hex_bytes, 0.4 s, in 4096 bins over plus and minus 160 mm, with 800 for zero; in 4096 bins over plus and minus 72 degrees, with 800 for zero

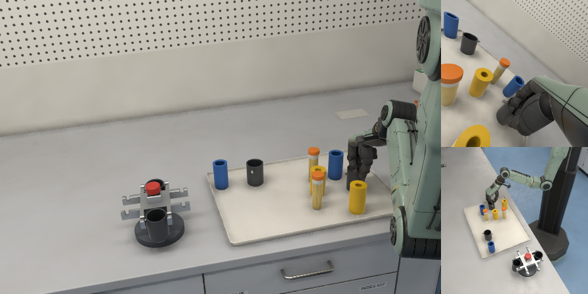R 364 708 1142, 0 100 0, -24 0 97, 3, tips 19 44 148, 31 65 150, 8 66 149, -13 49 72. Base. Camera 1686, -3 46 89, 100 7 0

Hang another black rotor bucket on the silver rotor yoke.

8A57FF4EF7FF8007C9FFF80681E7F27FC7EB7EE8077F47F780080D7D6800800800
